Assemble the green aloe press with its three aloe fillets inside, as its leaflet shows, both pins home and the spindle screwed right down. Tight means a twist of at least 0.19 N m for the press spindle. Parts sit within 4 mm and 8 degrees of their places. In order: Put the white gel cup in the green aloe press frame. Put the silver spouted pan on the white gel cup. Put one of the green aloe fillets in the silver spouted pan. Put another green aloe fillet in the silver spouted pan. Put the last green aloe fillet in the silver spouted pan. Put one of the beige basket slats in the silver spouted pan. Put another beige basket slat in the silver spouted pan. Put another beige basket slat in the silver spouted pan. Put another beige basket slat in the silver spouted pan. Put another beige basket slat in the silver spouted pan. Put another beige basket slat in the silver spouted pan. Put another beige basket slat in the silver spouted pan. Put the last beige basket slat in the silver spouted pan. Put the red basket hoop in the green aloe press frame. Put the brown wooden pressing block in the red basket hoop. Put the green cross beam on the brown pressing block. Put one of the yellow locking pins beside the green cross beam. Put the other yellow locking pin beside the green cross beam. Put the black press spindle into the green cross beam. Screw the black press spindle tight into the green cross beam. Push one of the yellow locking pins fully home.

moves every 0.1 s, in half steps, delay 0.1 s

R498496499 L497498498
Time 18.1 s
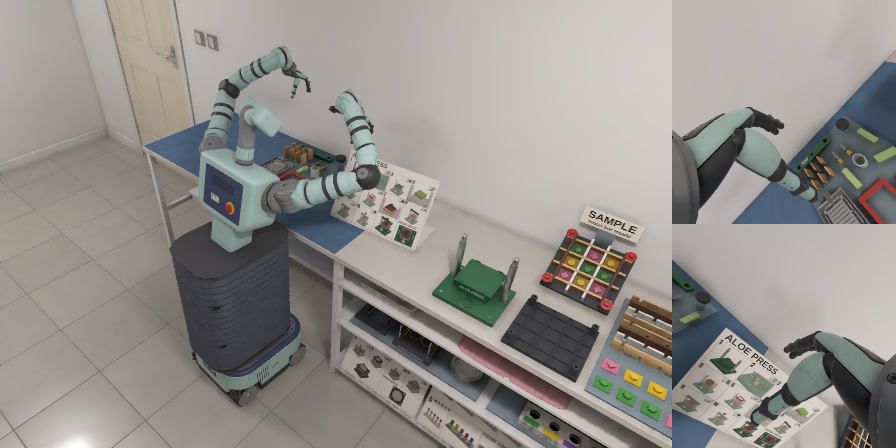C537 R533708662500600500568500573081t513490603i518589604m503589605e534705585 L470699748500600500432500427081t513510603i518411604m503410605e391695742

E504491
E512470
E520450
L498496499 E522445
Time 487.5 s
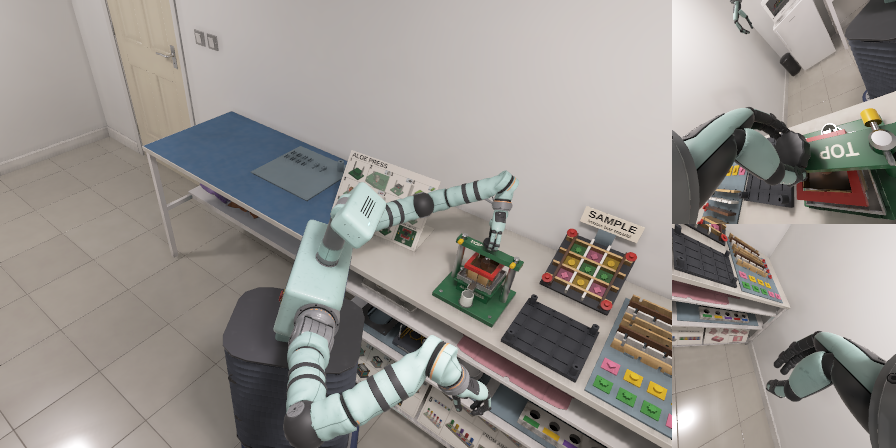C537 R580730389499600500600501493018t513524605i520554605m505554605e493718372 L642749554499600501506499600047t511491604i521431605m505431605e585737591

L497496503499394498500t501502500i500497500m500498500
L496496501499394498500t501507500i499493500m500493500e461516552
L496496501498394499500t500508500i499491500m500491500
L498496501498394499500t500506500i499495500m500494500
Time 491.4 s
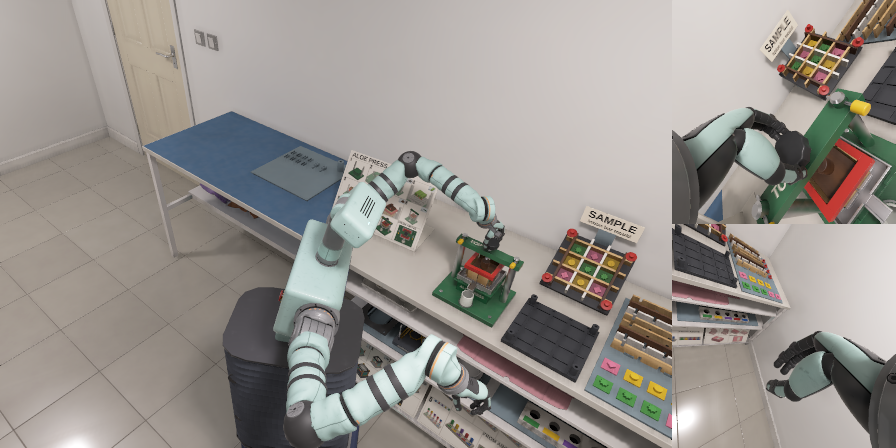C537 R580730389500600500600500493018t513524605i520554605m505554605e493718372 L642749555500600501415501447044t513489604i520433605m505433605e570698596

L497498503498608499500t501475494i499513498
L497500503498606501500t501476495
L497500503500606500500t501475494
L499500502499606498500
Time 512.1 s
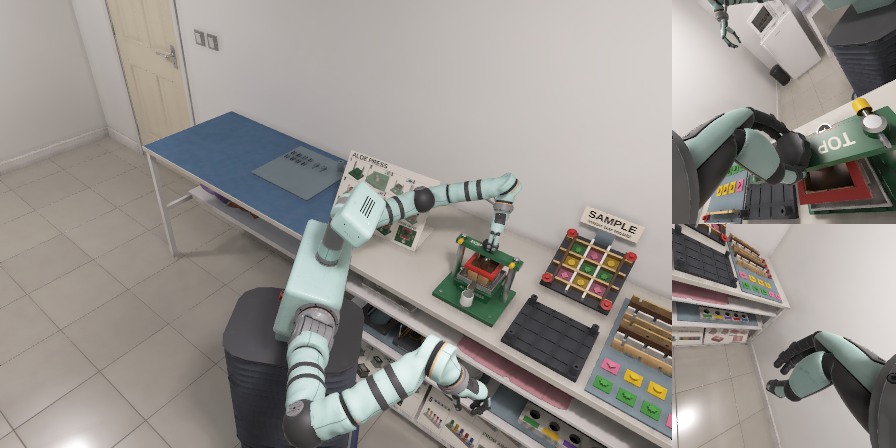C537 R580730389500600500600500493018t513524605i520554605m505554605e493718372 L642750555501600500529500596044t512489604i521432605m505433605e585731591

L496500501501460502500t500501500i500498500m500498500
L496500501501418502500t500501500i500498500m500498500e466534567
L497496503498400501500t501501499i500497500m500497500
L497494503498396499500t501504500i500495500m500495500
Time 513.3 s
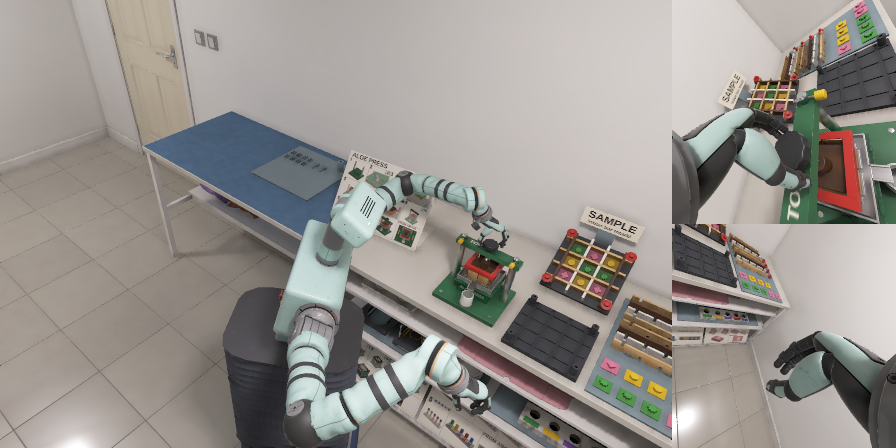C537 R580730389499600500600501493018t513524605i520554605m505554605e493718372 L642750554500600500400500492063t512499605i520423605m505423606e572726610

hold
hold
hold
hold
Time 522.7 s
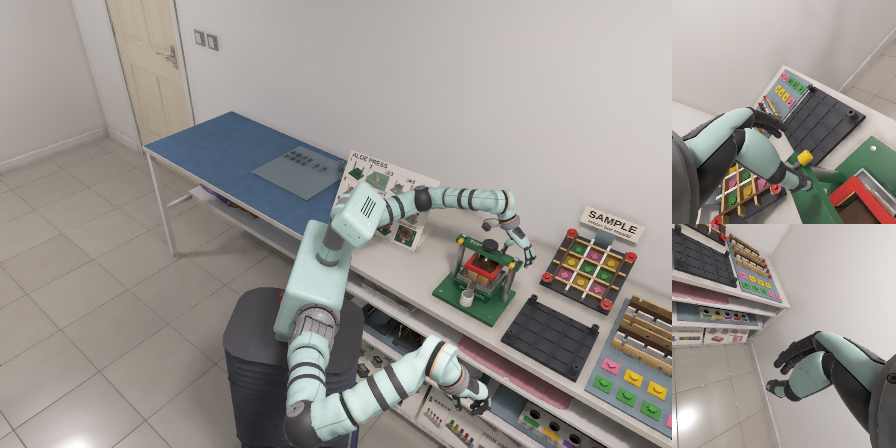C537 R580730389500600500600500493018t513524605i520554605m505554605e493718372 L655747533504600505424500565068t513501605i520421606m505420606e585730592

L498498501
L498498501
Lt500502500i498497500m499507499
Lt500505499i496494499m499525489
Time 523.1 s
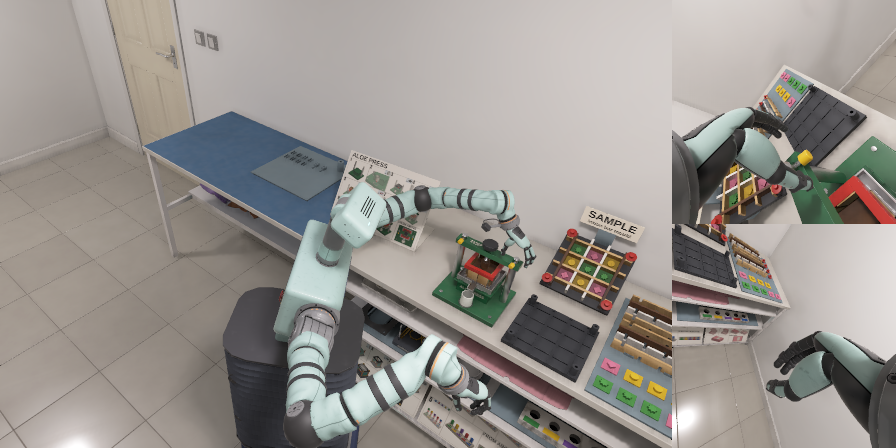C537 R580730389500600500600500493018t513524605i520554605m505554605e493718372 L655747533505600505424500565068t513501605i520421606m505421606e585730592

Lt500508499i494492499m499539471
Lt500508498i494493498m500533462
Lm501517472
Lm501505484
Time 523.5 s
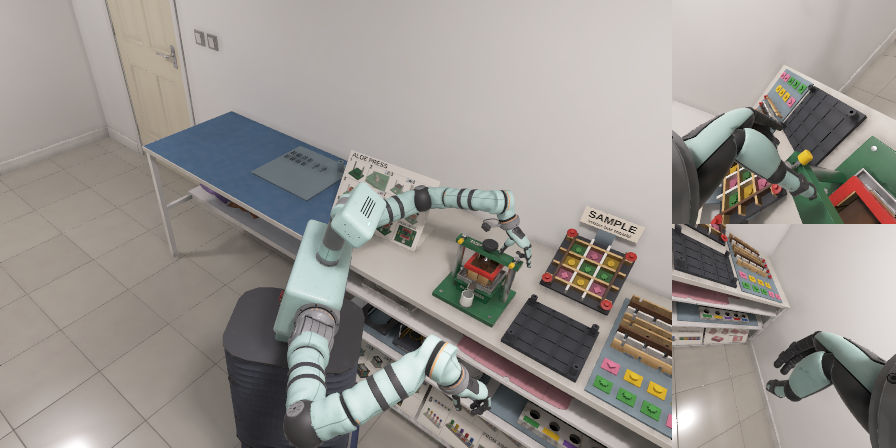C537 R580730389500600500600500493018t513524605i520554605m505554605e493718372 L655747533505600505424500565060t513509604i514412604m504461573e585730592

Lt500501500m501501493
hold
hold
hold
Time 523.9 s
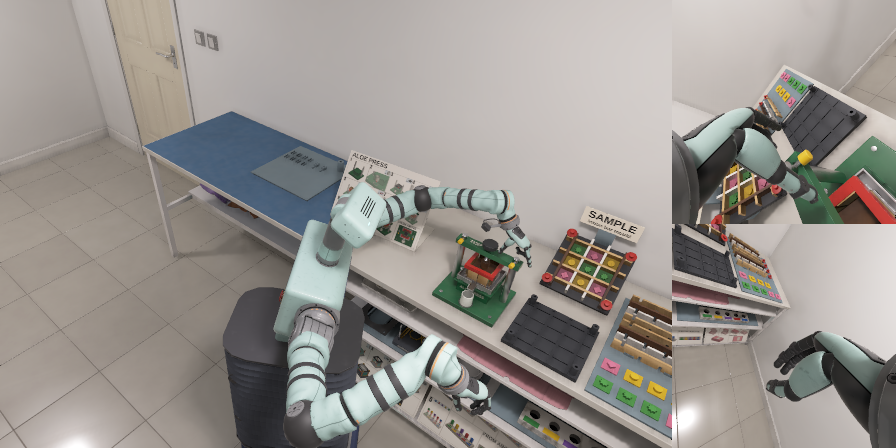C537 R580730389500600500600500493018t513524605i520554605m505554605e493718372 L655747533505600505424500565061t513511603i512411604m505463563e585730592

hold
Lt500496501i500504501
Lt500489501i500512502
Lt500485501i500517502
Lt500487500i500514500
Lt500489500i500511500
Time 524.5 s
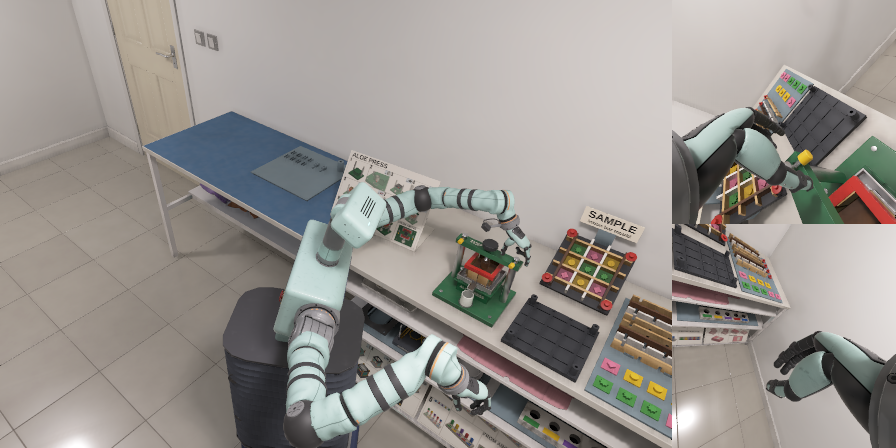C537 R580730389500600500600500493018t513524605i520554605m505554605e493718372 L655747533505600505424500565042t513498605i512425606m506463563e585730592

Lt500488500i500511500
Lt500493500i500506500
Lt500489499i501510499m500500499
Lt500499500i500503500m500501500
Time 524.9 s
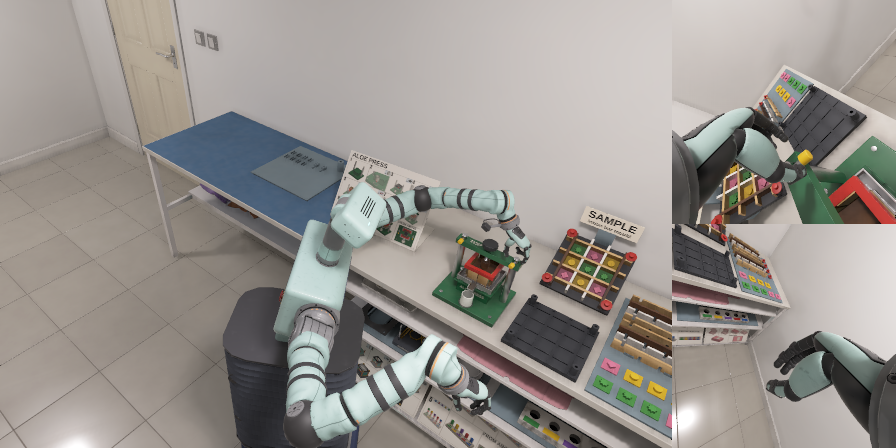C537 R580730389500600500600500493018t513524605i520554605m505554605e493718372 L655747533505600505424500565025t513487605i512436605m506463562e585730592

Lt500497500i500504500
Lt500497500
Lt500489498i501511498m500500499
Lt500501500i500501500
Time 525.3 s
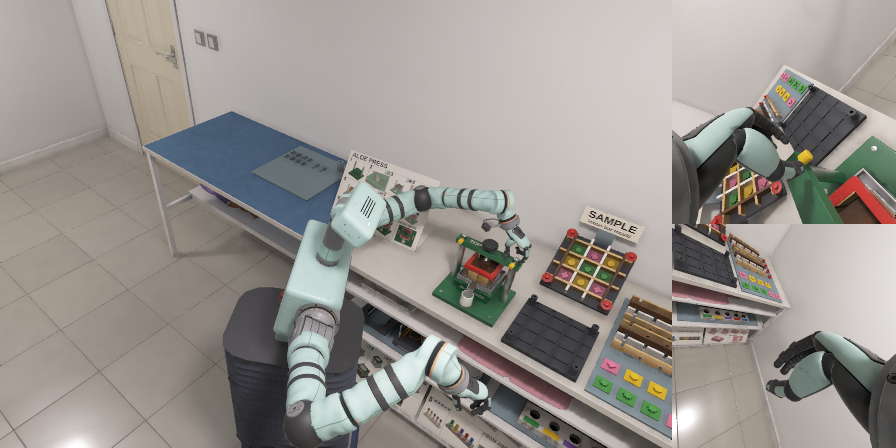C537 R580730389500600500600500493018t513524605i520554605m505554605e493718372 L655747533505600505424500565017t513482604i513441605m506464562e585730592

Lt500501500i500498500m500499500
Lt500503501
hold
hold
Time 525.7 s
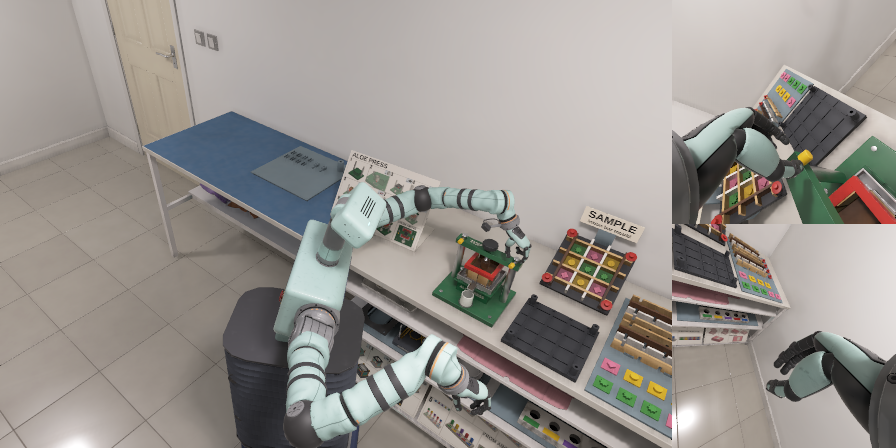C537 R580730389500600500600500493018t513524605i520554605m505554605e493718372 L655747533505600505424500565017t513481604i513441605m506463562e585730592

L496504501
L496516501501502502500
L497524503
L497526503
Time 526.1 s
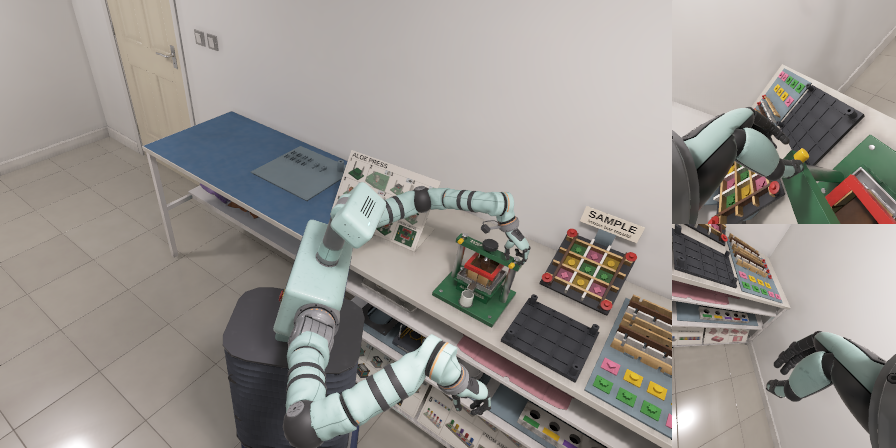C537 R580730389500600500600500493018t513524605i520554605m505554605e493718372 L655750533504600506424499565017t513481605i513441605m506463562e585731592

L497524503
L496516501
L498508501
hold
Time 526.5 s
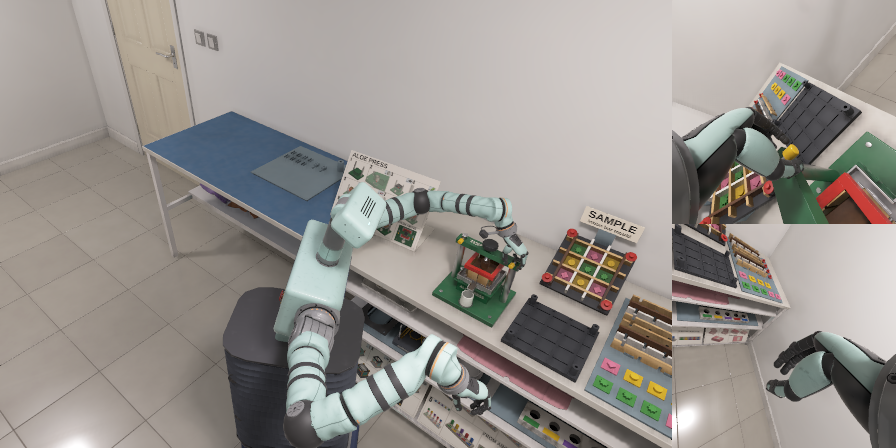C537 R580730389500600500600500493018t513524605i520554605m505554605e493718372 L655755533504600506424499565017t513481605i513441605m506463562e584734593

hold
Lt500498500
Lt500494500i500503500
hold
Lt500495500i500504500
Lt500496500i500504500
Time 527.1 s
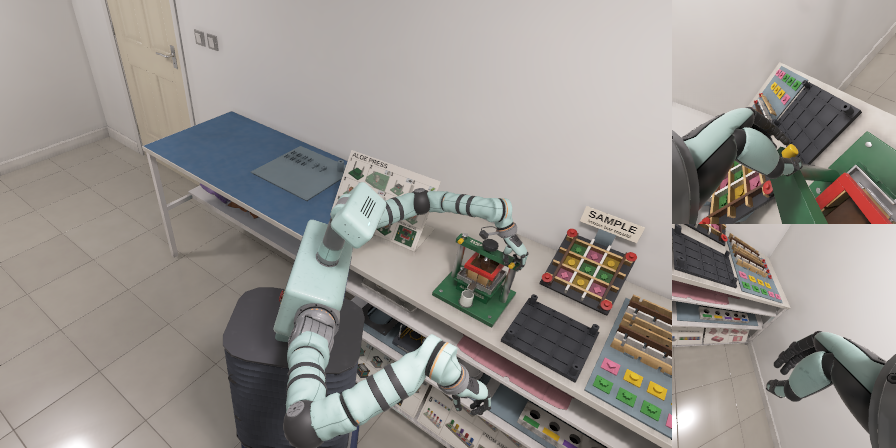C537 R580730389500600500600500493018t513524605i520554605m505554605e493718372 L655755533504600506424499565012t513477605i513442605m506463562e584734593

Lt500496500
Lt500496500i500504500
Lt500495500i500504500
Lt500499500i499500500
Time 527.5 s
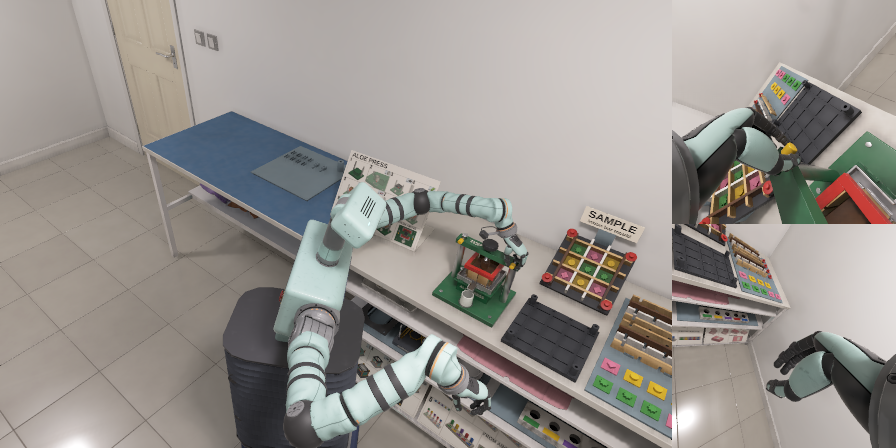C537 R580730389500600500600500493018t513524605i520554605m505554605e493718372 L655755533504600506424499565006t513473605i513446605m506463562e584734593

Lt500493497i501506498m500500499
Lt501487495i502512496m500500497
L499498502t502484494i503515495
L500498506t501486495m500500497
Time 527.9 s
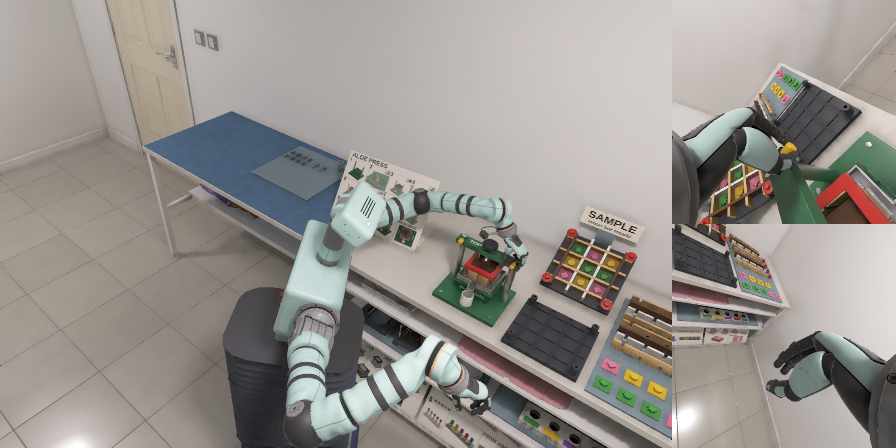C537 R580730389500600500600500493018t513524605i520554605m505554605e493718372 L655755533504600506424499565003t513471604i513447605m506463561e584734593

L500496506t501486495i502515495m500500497
L502496506
Lm500500497
hold
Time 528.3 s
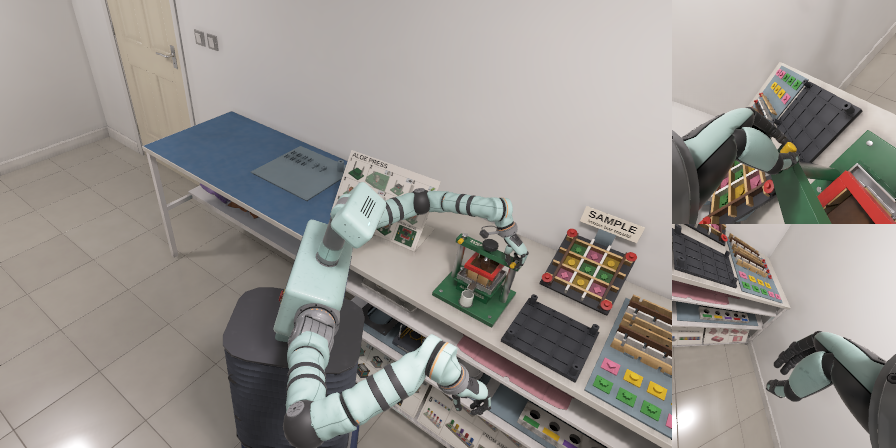C537 R580730389500600500600500493018t513524605i520554605m505554605e493718372 L656755534504600506424499565003t513470604i513448605m506463558e584734593

hold
Lm500500498
hold
L497498505
Lm500499498
L499496504
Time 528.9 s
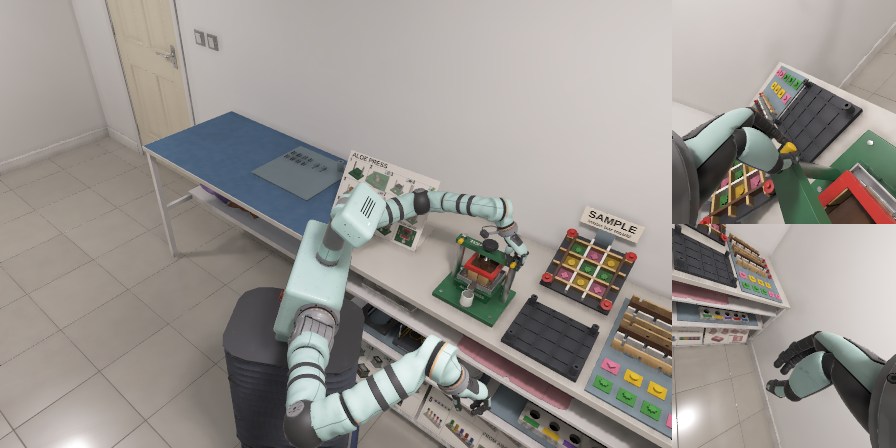C537 R580730389500600500600500493018t513524605i520554605m505554605e493718372 L656755534504600506424499565003t513470604i513448605m506463554e584734593

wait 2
Lt501487495i502513495
Lt500494498i501506498
Lt500501500i500499500
Lt500501500
Lt500502500i500498500
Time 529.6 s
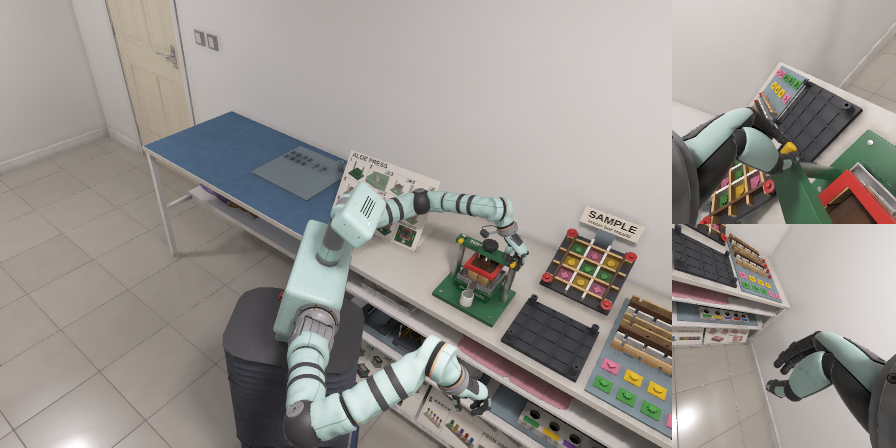C537 R580730389500600500600500493018t513524605i520554605m505554605e493718372 L656755534504600506424499565004t513471604i513447605m506462553e584734593

Lt500502500i500498500
Lt500504500i500496500
Lt500507500i500495500m500501504
Li500497500m500500505
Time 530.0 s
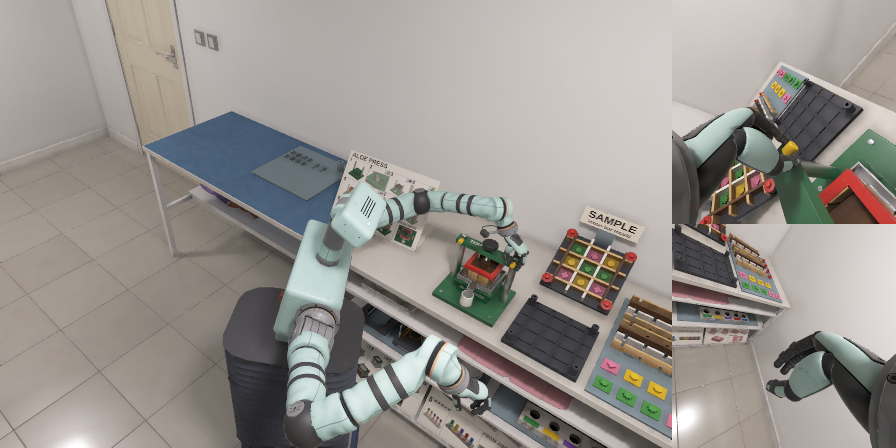C537 R580730389499600500600500493018t513524605i520554605m505554605e493718372 L656755535504600506424499565008t513474604i513444605m506462553e584734593

Lm500500505
Lm499500505
hold
L496496501m500501503
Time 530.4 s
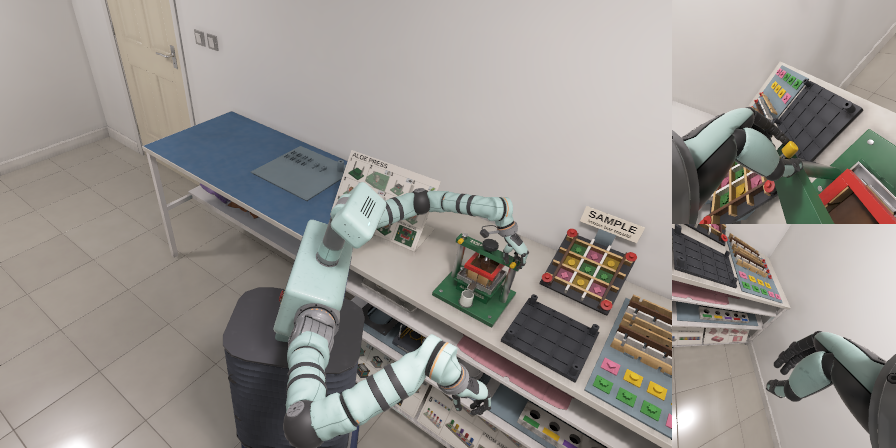C537 R580730389500600500600500493018t513524605i520554605m505554605e493718372 L656755535504600506424499565015t513480604i513441605m506462558e584734593

L491486497m500501503
L485470492m500500501
L473454508m500500501
L461442535
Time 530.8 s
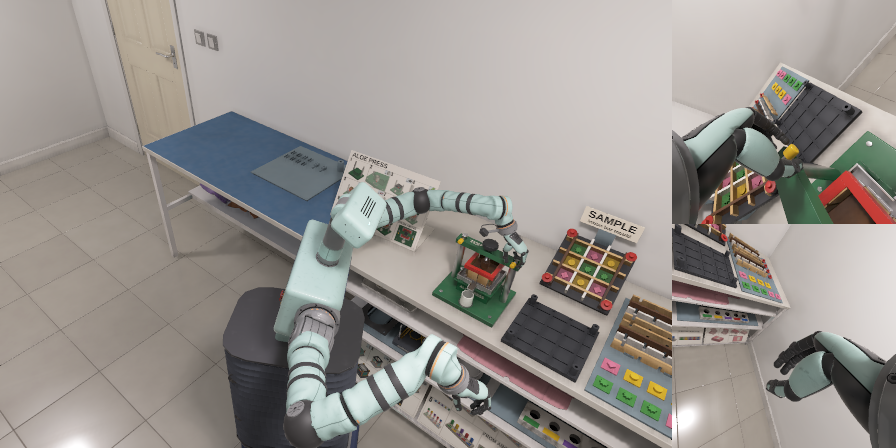C537 R580730389499600500600500493018t513524605i520554605m505554605e493718372 L655753534504600506424499565015t513480604i513441605m505464562e584733593

L452434554
L447430566
L446428569
L448430568t500501500
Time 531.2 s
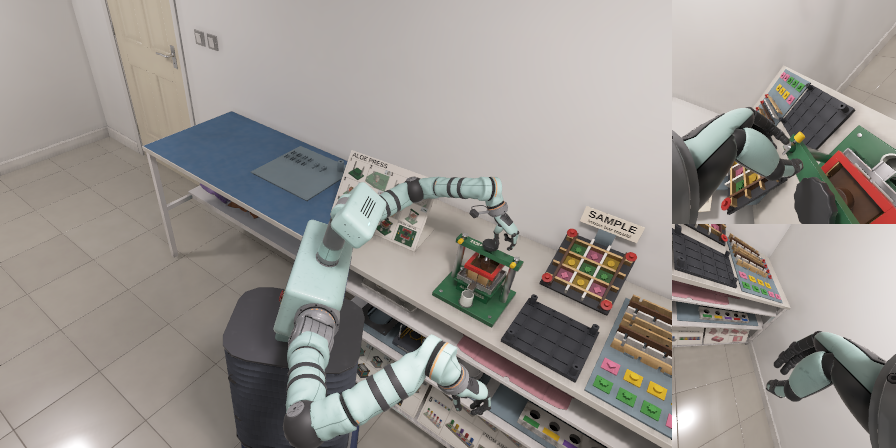C537 R580730389500600500600500493018t513524605i520554605m505554605e493718372 L645739544505600506424500565015t513480604i513441605m505463562e578726603

L456442555
L468456539
L482474522
L493490511
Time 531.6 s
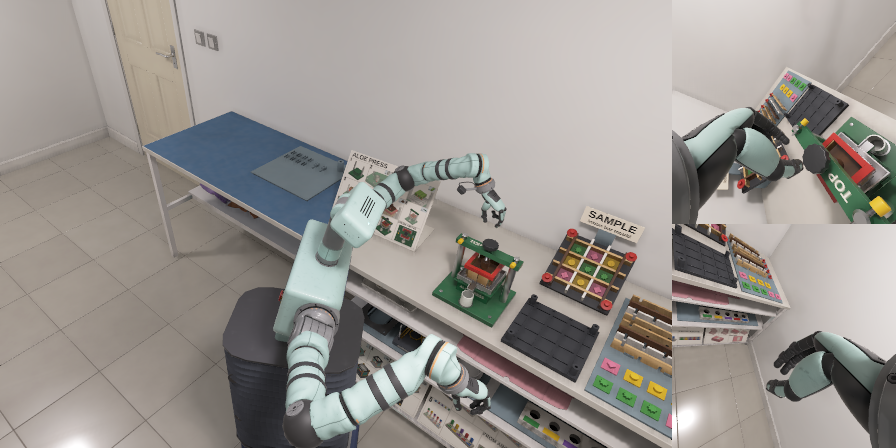C537 R580730390500600500600500493018t513524605i520554605m505554605e493718372 L636727556505600505424500565016t513481604i513441605m505463562e570720610

hold
hold
hold
hold
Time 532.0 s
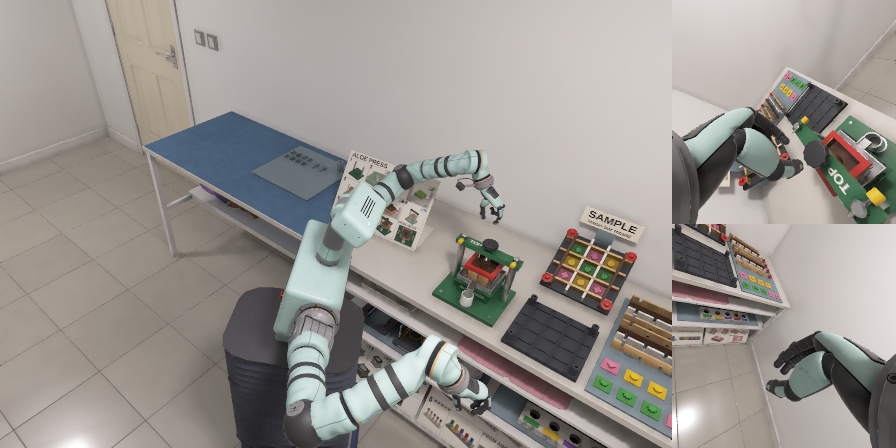C537 R580730389499600500600501493018t513524605i520554605m505554605e493718372 L636726557504600506424499565016t513481604i513441605m505463562e569720611

hold
hold
hold
hold
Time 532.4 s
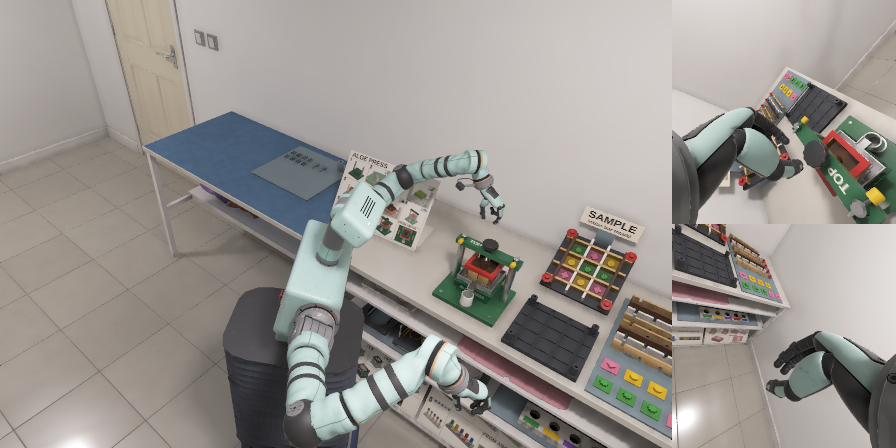C537 R580730389500600500600500493018t513524605i520554605m505554605e493718372 L636726557504600506424499565016t513481604i513441605m505463562e569720611

hold
hold
hold
hold
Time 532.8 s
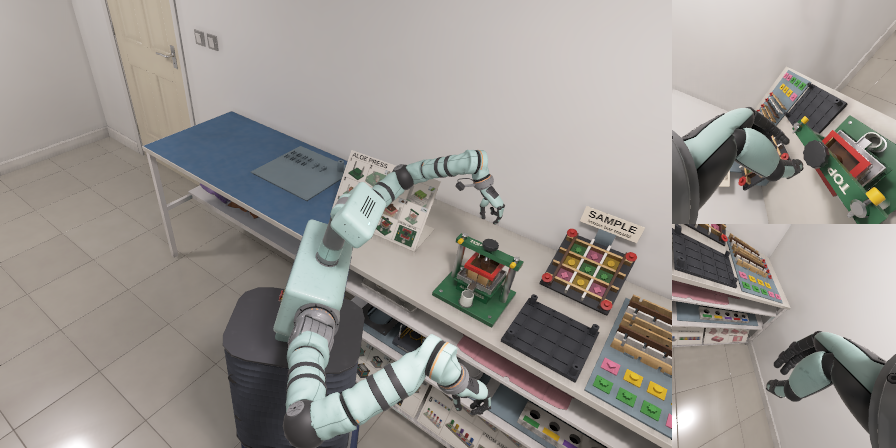C537 R580730389500600500600500493018t513524605i520554605m505554605e493718372 L636726557504600506424499565016t513481604i513441605m505463562e569720611

done
